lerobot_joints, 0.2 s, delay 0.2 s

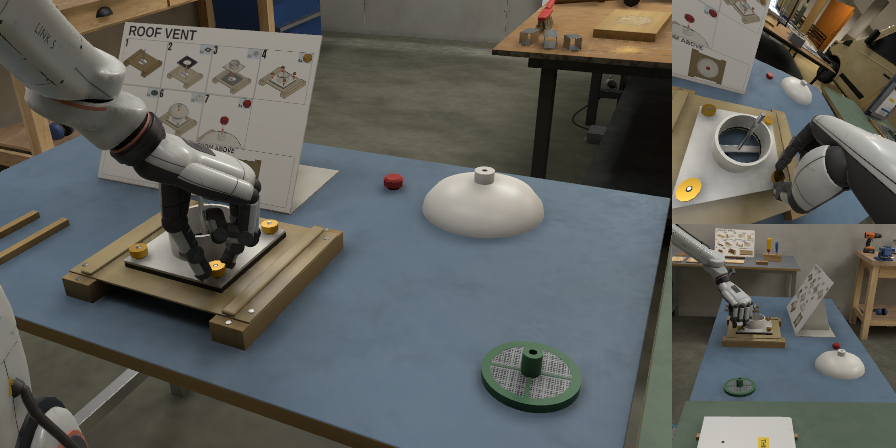R joints -32 -1 126 -60 58 80, 507 156 72, -3 1 -100, 82 -57 -3, 6, tips 15 45 177, 27 83 178, 10 63 99, -14 59 88, -31 57 79. Torso joints 416. Base. Camera -95 -347 526, 78 42 -47, 46 -89 -4
{"j1.pos": -32.3, "j2.pos": -0.6, "j3.pos": 125.6, "j4.pos": -60.0, "j5.pos": 57.9, "j6.pos": 79.5, "grip.pos": 5, "thumb_x.pos": 15.4, "thumb_y.pos": 45.5, "thumb_z.pos": 176.6, "index_x.pos": 27.4, "index_y.pos": 83.0, "index_z.pos": 178.3, "middle_x.pos": 9.6, "middle_y.pos": 63.1, "middle_z.pos": 98.7, "ring_x.pos": -13.8, "ring_y.pos": 58.6, "ring_z.pos": 88.1, "little_x.pos": -30.6, "little_y.pos": 56.9, "little_z.pos": 79.3, "t1.pos": 416.0, "forward.pos": 0.0, "left.pos": 0.0, "turn_left.pos": 0.0}

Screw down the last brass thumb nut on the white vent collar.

{"j1.pos": -32.4, "j2.pos": -0.6, "j3.pos": 125.5, "j4.pos": -59.9, "j5.pos": 58.0, "j6.pos": 79.5, "grip.pos": 8, "thumb_x.pos": 22.4, "thumb_y.pos": 41.3, "thumb_z.pos": 175.7, "index_x.pos": 21.8, "index_y.pos": 89.0, "index_z.pos": 178.3, "middle_x.pos": 9.6, "middle_y.pos": 63.0, "middle_z.pos": 98.7, "ring_x.pos": -13.9, "ring_y.pos": 58.7, "ring_z.pos": 88.3, "little_x.pos": -30.2, "little_y.pos": 57.0, "little_z.pos": 79.2, "t1.pos": 416.0, "forward.pos": 0.1, "left.pos": 0.1, "turn_left.pos": 0.0}
